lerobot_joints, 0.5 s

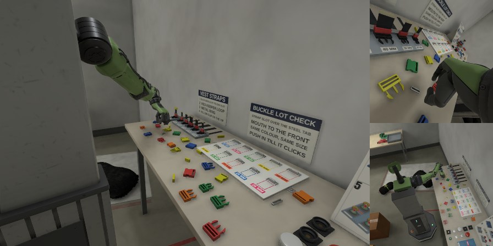R joints 44 37 32 -114 122, 398 -548 66, -10 16 -98, -94 -34 4, 11, tips 18 28 106, 18 65 108, 6 44 74, -10 40 66. Torso joints 750. Base. Camera -567 -84 439, 79 -52 -32, -55 -84 1
{"j1.pos": 43.6, "j2.pos": 37.1, "j3.pos": 32.1, "j4.pos": -114.3, "j5.pos": 121.5, "grip.pos": 12, "thumb_x.pos": 17.6, "thumb_y.pos": 28.2, "thumb_z.pos": 106.0, "index_x.pos": 17.6, "index_y.pos": 65.3, "index_z.pos": 107.6, "middle_x.pos": 6.1, "middle_y.pos": 43.6, "middle_z.pos": 74.1, "ring_x.pos": -9.9, "ring_y.pos": 39.9, "ring_z.pos": 66.0, "t1.pos": 750.3, "forward.pos": 0.0, "left.pos": 0.0, "turn_left.pos": 0.0}

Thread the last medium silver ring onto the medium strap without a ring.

{"j1.pos": 30.2, "j2.pos": 35.6, "j3.pos": 50.5, "j4.pos": -111.9, "j5.pos": 126.3, "grip.pos": 11, "thumb_x.pos": 17.5, "thumb_y.pos": 28.3, "thumb_z.pos": 105.9, "index_x.pos": 17.5, "index_y.pos": 65.8, "index_z.pos": 107.3, "middle_x.pos": 6.2, "middle_y.pos": 43.8, "middle_z.pos": 73.8, "ring_x.pos": -9.9, "ring_y.pos": 39.9, "ring_z.pos": 66.1, "t1.pos": 750.3, "forward.pos": 0.0, "left.pos": 0.0, "turn_left.pos": 0.0}
